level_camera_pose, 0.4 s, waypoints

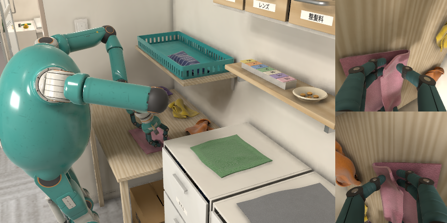R -52 830 1409, 36 90 25, -83 43 -35, 23, tips 0 -21 146, 12 19 147, -12 19 146. L -135 830 1586, 44 90 7, 83 -43 36, 22, tips 0 20 145, 12 -19 147, -12 -19 147. Base. Camera 868, -1 43 90, 100 3 0
R487707602536590525417543465023t500500500i500500500m500500500 L466707647544590507583457536022t500500500i500500500m500500500 B500500500

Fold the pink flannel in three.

R487703603525595518412530463030t500497500i500503500m500503500 L467703646531595505588469537030t500504500i500496500m500496500
